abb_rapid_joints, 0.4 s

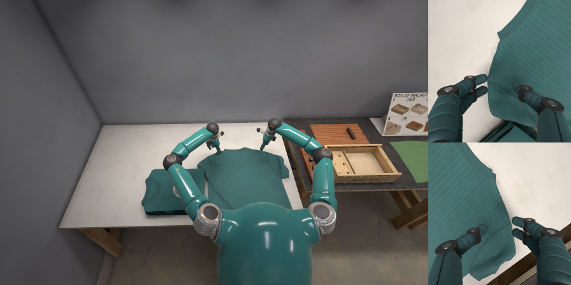R joints 107 48 -69 73 -94 85 -97, 638 -120 106, 16 6 -99, 83 -55 10, 41, tips 0 -30 145, 12 29 147, -12 29 147. L joints 104 61 -70 84 -92 84 -93, 612 203 100, 14 -4 -99, -76 -64 -9, 41, tips 0 30 145, 12 -29 147, -12 -29 147. Torso joints 404. Base. Camera -269 207 1201, 65 0 -76, -1 -100 -1
T_ROB_R: MoveAbsJ [107.3,47.6,-69.2,73.5,-94.1,85.3,-97.3], vmax, fine, tool0;
T_ROB_R: g_MoveTo 41.5;
T_ROB_R: Set_thumb [0.0,-29.7,145.4];
T_ROB_R: Set_index [11.5,28.8,146.6];
T_ROB_R: Set_middle [-11.5,29.0,146.8];
T_ROB_L: MoveAbsJ [103.9,61.0,-70.4,84.5,-91.5,83.8,-93.3], vmax, fine, tool0;
T_ROB_L: g_MoveTo 41.4;
T_ROB_L: Set_thumb [0.0,29.9,145.5];
T_ROB_L: Set_index [11.5,-28.6,146.8];
T_ROB_L: Set_middle [-11.5,-28.8,146.6];
Set_torso [404.2];
Set_base [0.0,0.0,0.0];

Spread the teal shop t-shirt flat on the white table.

T_ROB_R: MoveAbsJ [105.9,40.8,-71.7,61.6,-93.3,86.0,-116.7], vmax, fine, tool0;
T_ROB_R: g_MoveTo 41.4;
T_ROB_R: Set_thumb [0.0,-29.6,146.2];
T_ROB_R: Set_index [11.5,28.5,146.9];
T_ROB_R: Set_middle [-11.5,29.4,146.9];
T_ROB_L: MoveAbsJ [101.9,55.1,-72.7,75.2,-91.0,84.9,-109.9], vmax, fine, tool0;
T_ROB_L: g_MoveTo 41.6;
T_ROB_L: Set_thumb [0.0,30.1,145.1];
T_ROB_L: Set_index [11.5,-28.5,146.8];
T_ROB_L: Set_middle [-11.5,-29.5,146.6];
